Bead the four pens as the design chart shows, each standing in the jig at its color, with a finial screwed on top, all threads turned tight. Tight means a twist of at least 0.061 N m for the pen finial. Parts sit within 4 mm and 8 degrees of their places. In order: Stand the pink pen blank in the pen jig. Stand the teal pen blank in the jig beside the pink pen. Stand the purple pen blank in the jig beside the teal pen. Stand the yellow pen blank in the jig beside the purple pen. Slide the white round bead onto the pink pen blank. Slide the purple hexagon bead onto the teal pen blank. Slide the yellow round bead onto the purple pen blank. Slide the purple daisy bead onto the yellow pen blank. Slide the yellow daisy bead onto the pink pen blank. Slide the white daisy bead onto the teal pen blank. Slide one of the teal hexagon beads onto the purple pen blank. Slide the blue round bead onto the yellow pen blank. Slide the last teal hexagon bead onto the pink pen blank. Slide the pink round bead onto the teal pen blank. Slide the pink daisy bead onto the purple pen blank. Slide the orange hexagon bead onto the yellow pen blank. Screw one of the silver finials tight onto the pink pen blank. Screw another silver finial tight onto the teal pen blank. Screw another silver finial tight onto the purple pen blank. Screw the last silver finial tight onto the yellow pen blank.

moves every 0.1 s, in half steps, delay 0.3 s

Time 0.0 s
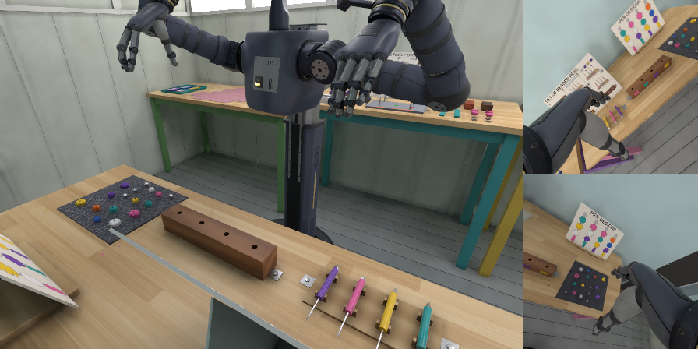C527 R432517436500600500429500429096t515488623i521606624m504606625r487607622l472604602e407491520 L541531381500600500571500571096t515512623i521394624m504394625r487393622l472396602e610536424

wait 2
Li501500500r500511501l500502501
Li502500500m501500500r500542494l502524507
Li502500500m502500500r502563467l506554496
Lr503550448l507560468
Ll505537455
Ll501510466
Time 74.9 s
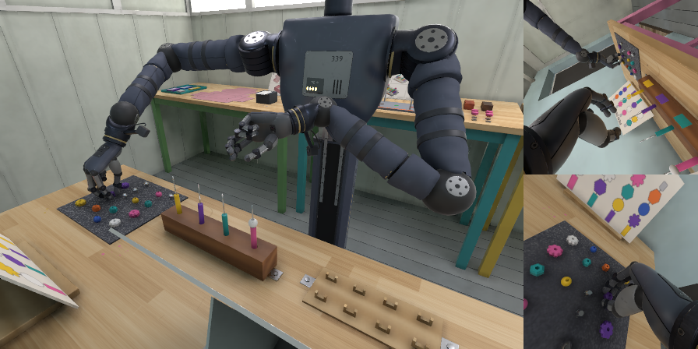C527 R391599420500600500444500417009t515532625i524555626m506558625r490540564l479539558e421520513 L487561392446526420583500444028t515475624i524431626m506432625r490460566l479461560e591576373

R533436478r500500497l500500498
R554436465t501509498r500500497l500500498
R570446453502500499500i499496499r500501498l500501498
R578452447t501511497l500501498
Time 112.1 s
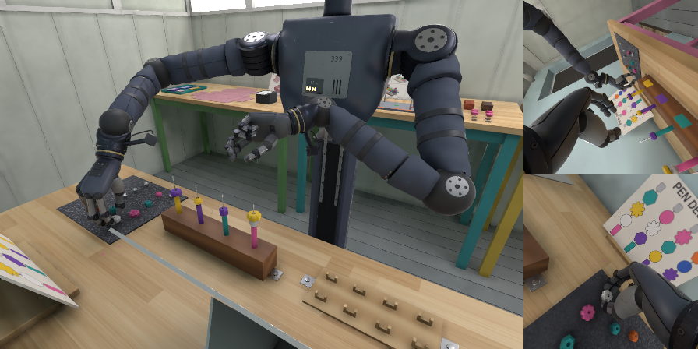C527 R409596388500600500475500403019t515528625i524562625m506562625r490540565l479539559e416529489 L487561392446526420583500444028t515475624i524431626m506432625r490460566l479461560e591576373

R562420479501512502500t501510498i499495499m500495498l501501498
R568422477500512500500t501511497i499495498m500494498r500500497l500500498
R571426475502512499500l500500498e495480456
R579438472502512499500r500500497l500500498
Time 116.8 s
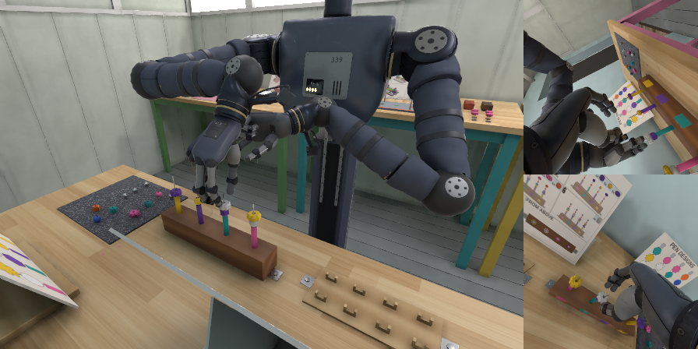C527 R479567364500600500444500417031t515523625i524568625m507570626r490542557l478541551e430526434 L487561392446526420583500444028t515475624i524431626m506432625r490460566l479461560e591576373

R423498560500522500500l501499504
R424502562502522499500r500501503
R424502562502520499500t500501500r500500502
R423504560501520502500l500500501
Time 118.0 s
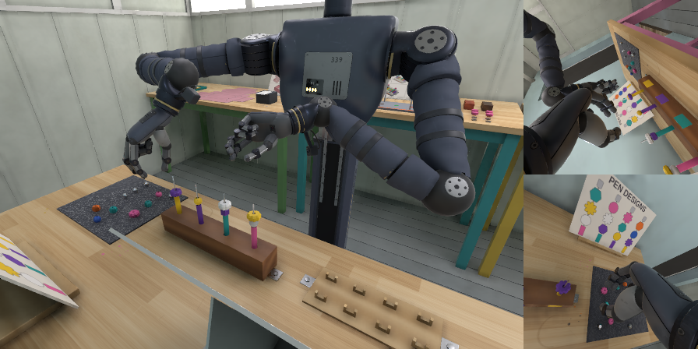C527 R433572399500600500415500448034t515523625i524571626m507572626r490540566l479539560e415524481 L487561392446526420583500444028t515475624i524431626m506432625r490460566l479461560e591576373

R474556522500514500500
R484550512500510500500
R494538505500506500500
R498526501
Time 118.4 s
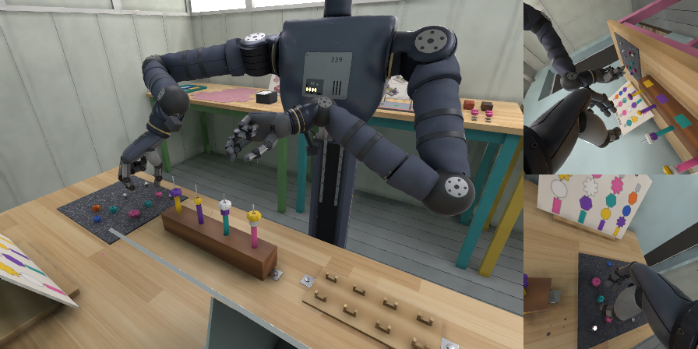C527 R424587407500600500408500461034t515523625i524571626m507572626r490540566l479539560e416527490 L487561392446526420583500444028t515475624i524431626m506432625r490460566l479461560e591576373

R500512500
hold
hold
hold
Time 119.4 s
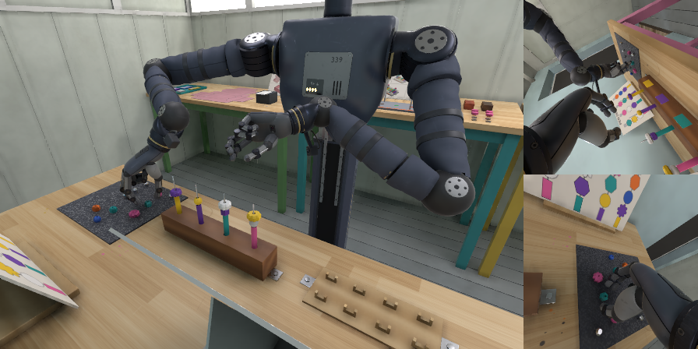C527 R422596408500600500406500465032t515524625i524570626m507571626r490540566l479539560e416530490 L487561392446526420583500444028t515475624i524431626m506432625r490460566l479461560e591576373

Rt500505500i500494500m500493500
R498504501t500506500i500494500m500493500
Rt500502499i500494499m500493499
Rt500505498i499498499m499498498
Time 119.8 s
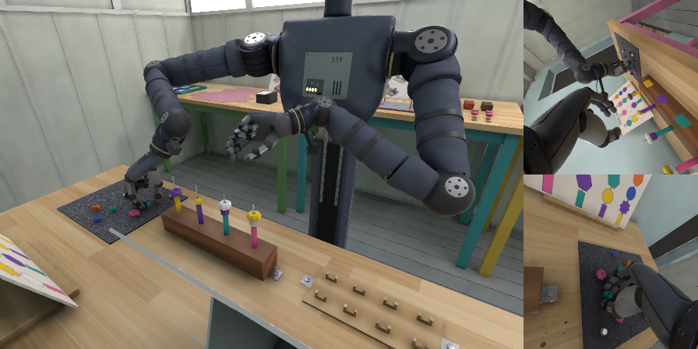C527 R422599408500600500406500465017t515530625i524562626m507562626r490540566l479539560e416531489 L487561392446526420583500444028t515475624i524431626m506432625r490460566l479461560e591576373

R500504500t501510497i499497499m499497498r500500498l500501498
R500500500t501513497i499497499m499497498r500500497l501500497
R500492500t501513496i499496498l501500497
R500478500t501512497i499494498m500496498r500500497l501501497
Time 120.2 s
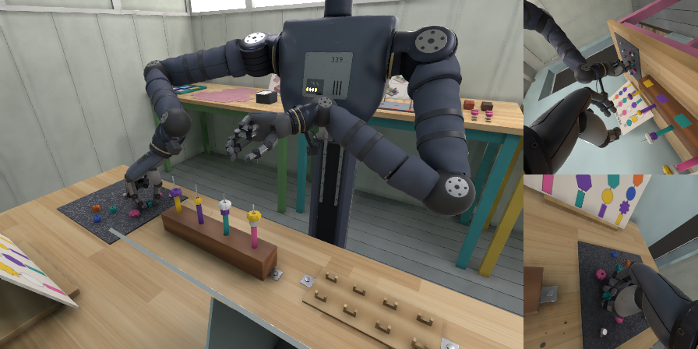C527 R422599408499600500406499465012t515530625i524557626m507557626r490540566l479539560e416531490 L487561392446526420583500444028t515475624i524431626m506432625r490460566l479461560e591576373

R502462499500498500500t501511497m500495498r500500497l501500497
R511444492500490500500t501510497i499493498r500500497l500500498
R522430483500482500500r500500497l500500498
R533424473500476500500
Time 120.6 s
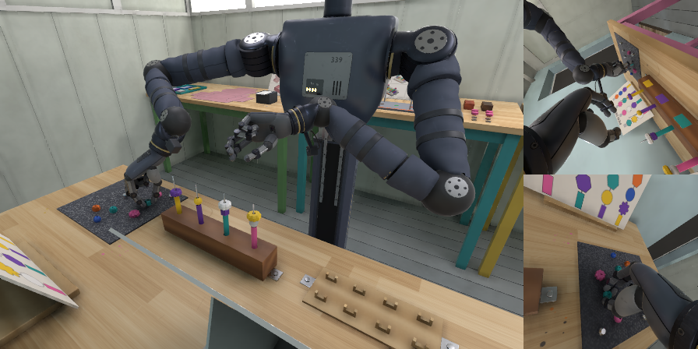C527 R422597408500600500406500465010t515534624i524559626m506558625r490540563l479539556e416531490 L487561392446526420583500444028t515475624i524431626m506432625r490460566l479461560e591576373

R544424465500474500500r500501498l500501498e495476474
R550426460500474500500e496478461
R552430456500474500500
R557436453500474500500r499501498l500501499
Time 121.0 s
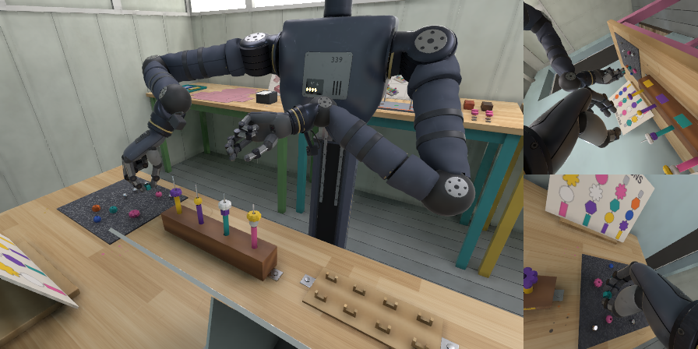C527 R427582404499600500412500453010t515533624i524559626m506557625r491540559l479540553e415527490 L487561392446526420583500444028t515475624i524431626m506432625r490460566l479461560e591576373

R562446449500474500500
R568464444502474499500
R571480442500474500500m500496498r500502499
R569492446500474500500
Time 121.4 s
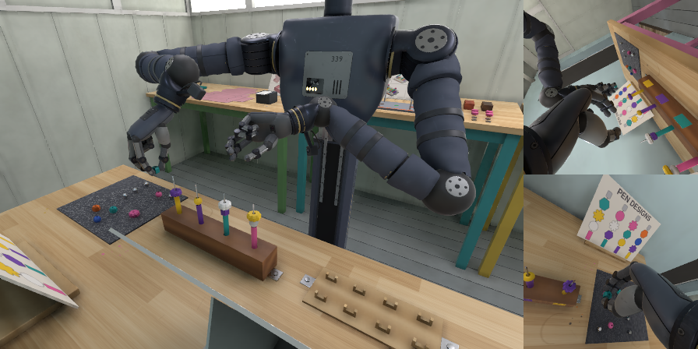C527 R439567395499600500423499437010t515533624i524559626m506557625r490541557l479541552e415523479 L487561392446526420583500444028t515475624i524431626m506432625r490460566l479461560e591576373

R563500451499478498500
R553502458499484498500
R542504466500490500500
R529502476
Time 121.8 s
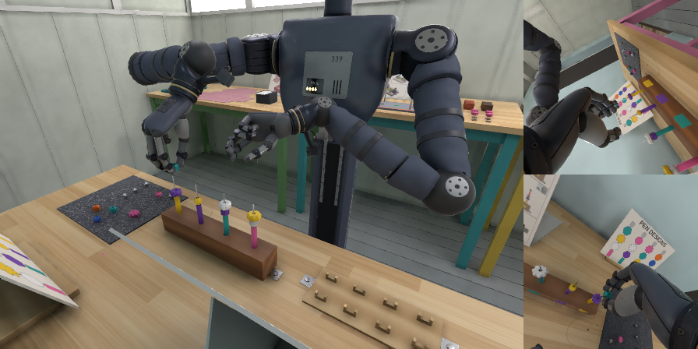C527 R454561382499600500437500422010t515534624i524559626m506557625r490543556l478541551e417523463 L487561392446526420583500444028t515475624i524431626m506432625r490460566l479461560e591576373

R521500484
R511500492
R502500499t500510497i498492497
hold
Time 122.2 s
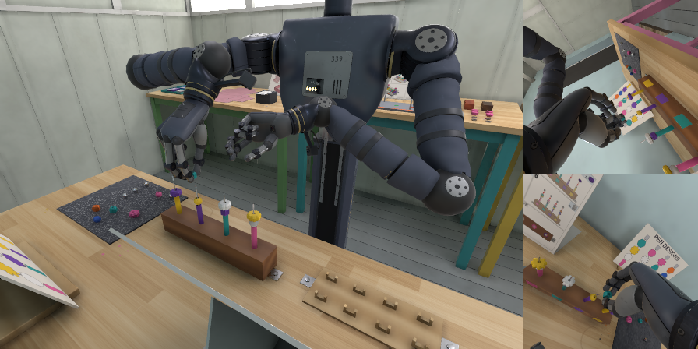C527 R464562375499600500444500417010t515534624i524559626m506558625r490543556l478541551e420524452 L487561392446526420583500444028t515475624i524431626m506432625r490460566l479461560e591576373

hold
R499506498
R497510500499500498500
R498512501
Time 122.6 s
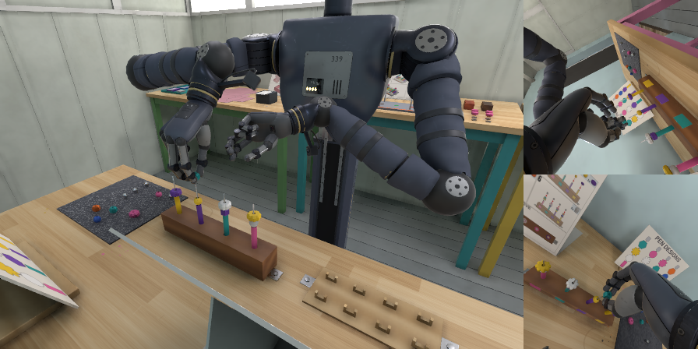C527 R465562374499600500444500417010t514533624i524558626m506557625r490543556l478541551e421524450 L487561392446526420583500444028t515475624i524431626m506432625r490460566l479461560e591576373

R500510500
R500510500
R500510500
R500510500
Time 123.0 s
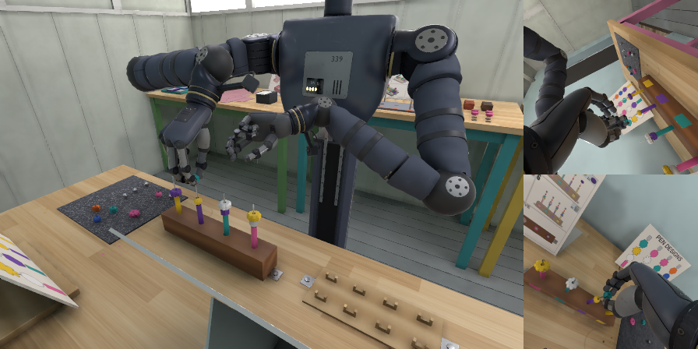C527 R465564374500600499444500417010t514533624i524558625m506557625r490543556l478541551e421525451 L487561392446526420583500444028t515475624i524431626m506432625r490460566l479461560e591576373

R500510500t502511497i499493498
R500514500
R501518502
R503520500
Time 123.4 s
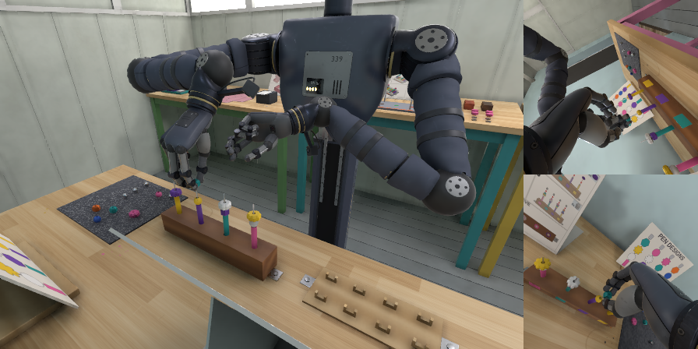C527 R465566373500600500444500417010t514533624i524558625m506557625r490543556l478541551e421526451 L487561392446526420583500444028t515475624i524431626m506432625r490460566l479461560e591576373

R502520499
R500514500
hold
hold
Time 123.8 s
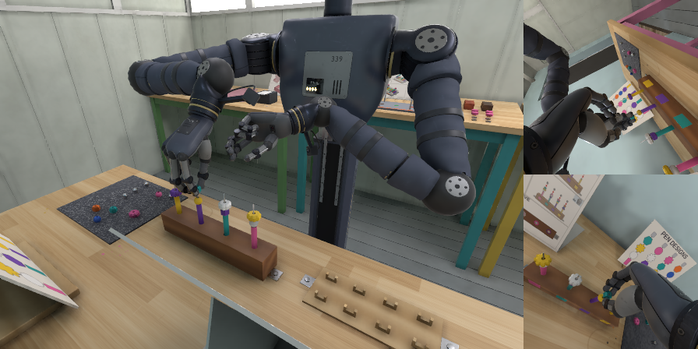C527 R465570374500600500444500417010t514533624i524558626m506557625r490543556l478541551e421528451 L487561392446526420583500444028t515475624i524431626m506432625r490460566l479461560e591576373

hold
R502500499t501506499i499496499m500498500
Rt500501500i500499500m500499500
R500502500t500499500i500502500m500501500
R500498500t500498500i500503500m500503500
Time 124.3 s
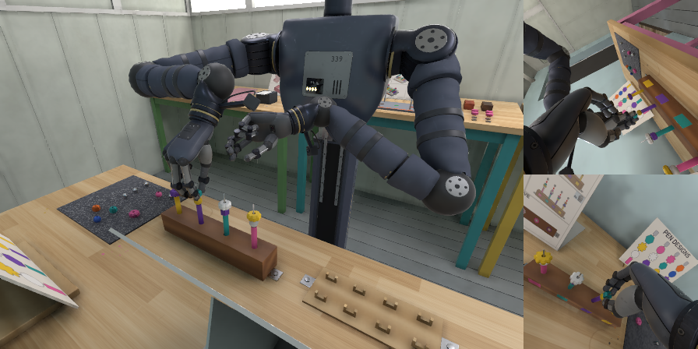C527 R465572374500600500444500417010t514533624i524558626m506557625r490543556l478541551e421528452 L487561392446526420583500444028t515475624i524431626m506432625r490460566l479461560e591576373

R500480500t500497499i500504499m500504499
R496460501t500493500i500508500m500509500r500499502l500499502
R474452509t501494500i500509500m500509500r500497503l500499504
R448452517i499506500r500499505l500499503
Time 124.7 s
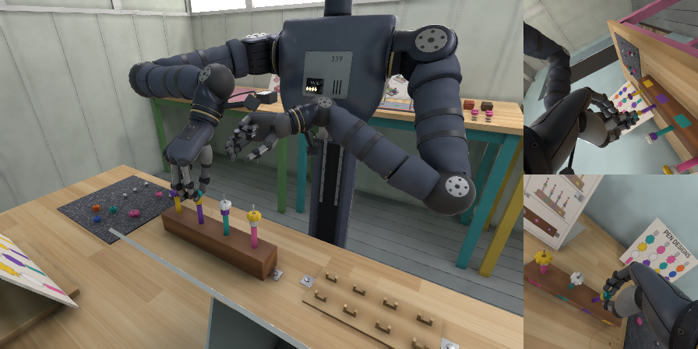C527 R465572373500600500444500417014t514531625i525560626m506559626r490543556l478541551e421528451 L487561392446526420583500444028t515475624i524431626m506432625r490460566l479461560e591576373

R422468523r500499503l501499505
R405490526r500500502
R400504527r500500502l501499504
R400512527r500500502l500500502
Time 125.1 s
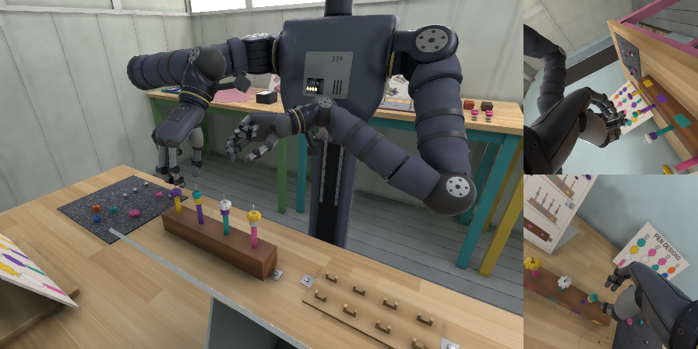C527 R459562375500600500444500417029t515525625i524569626m506569626r490541559l478540554e419524456 L487561392446526420583500444028t515475624i524431626m506432625r490460566l479461560e591576373

R405526526r500500502
R409540525r500500502
R413550524r500500502
R415556523r500500502
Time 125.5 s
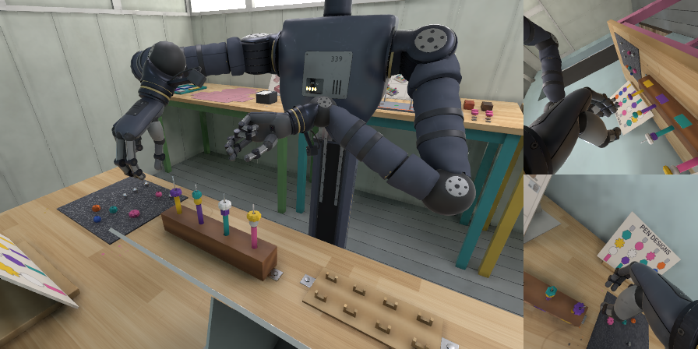C527 R437562381500600500444500417030t515524625i524569625m506569626r490541562l479539559e415523474 L487561392446526420583500444028t515475624i524431626m506432625r490460566l479461560e591576373

R417558522
R418556524
R424556522
R434556519
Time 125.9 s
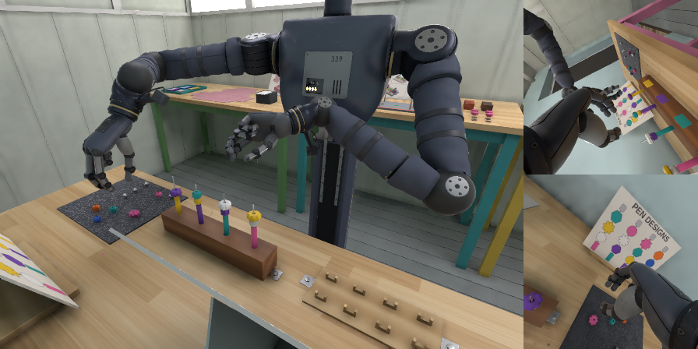C527 R420571385500600500444500417030t515524625i524569625m506569626r490541565l479539559e415524486 L487561392446526420583500444028t515475624i524431626m506432625r490460566l479461560e591576373

R451552514
R469548508
R488540504
R498528501
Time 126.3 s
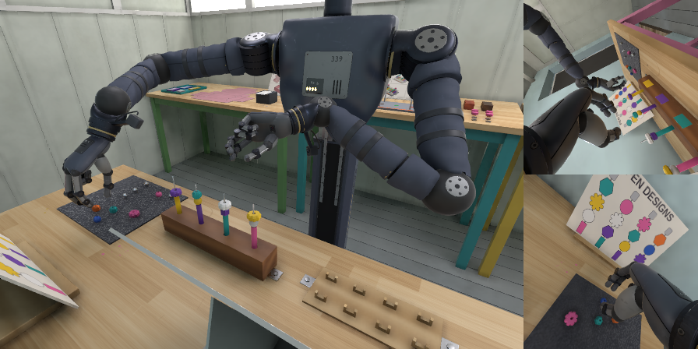C527 R401586390501600500444500417030t515524625i524569625m506569626r490541565l479539559e416526491 L487561392446526420583500444028t515475624i524431626m506432625r490460566l479461560e591576373

R500514500
hold
hold
hold
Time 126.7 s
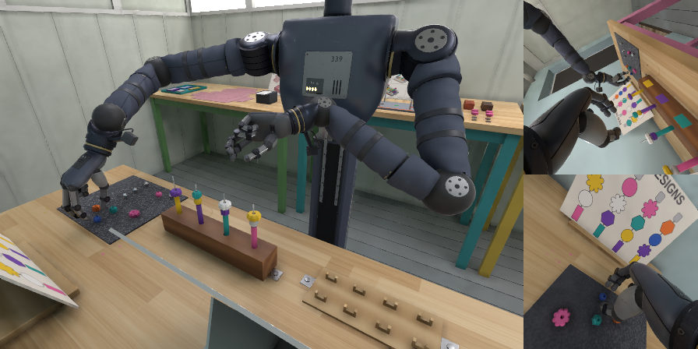C527 R396594392500600500444500417030t515524625i524569625m506569626r490541565l479539559e416528491 L487561392446526420583500444028t515475624i524431626m506432625r490460566l479461560e591576373

hold
R503510500501500502500t500506500i500495500m500494500e499498496
R503522500e500502493
R502522499t500505500i500495500m500494500e500504493
R500514500t500505500i500495500m500494500
R500504500t500505500i500495500m500494500
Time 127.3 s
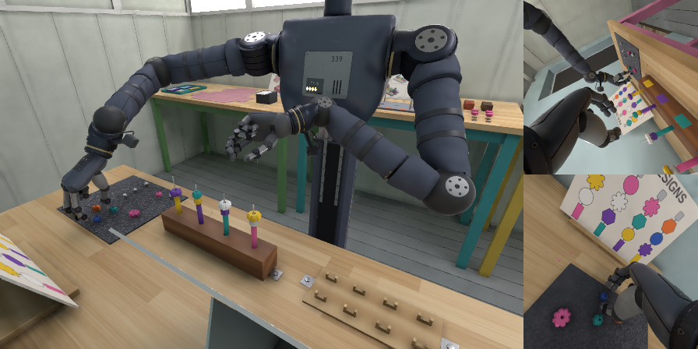C527 R396596392500600500444500417028t515526625i524568625m506568626r490541565l479539559e416528490 L487561392446526420583500444028t515475624i524431626m506432625r490460566l479461560e591576373

R500502500t500505500i500495500m500494500
Rt500505500i500495500m500494500
R500502500t500501500i500494500m500499500
Rt500505498i500498499m500498498
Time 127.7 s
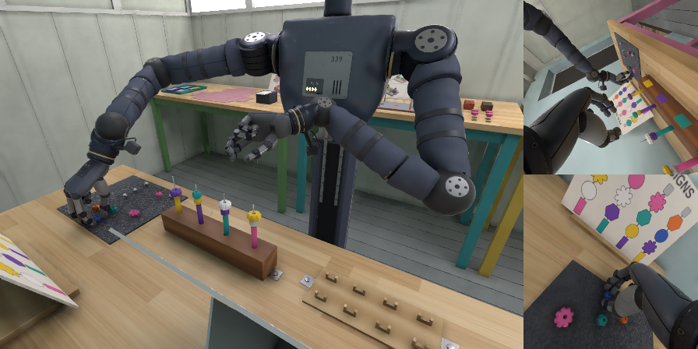C527 R397599392500600500444500417014t515532625i524561626m506560626r490541565l479539559e416529490 L487561392446526420583500444028t515475624i524431626m506432625r490460566l479461560e591576373

Rt501509497i499498498m500496497r500500499l500500499
R500498500t501513496i499497498m500494497r500500497l501500497
R500492500
R500474500t501511497i499495499r500500497l501501497
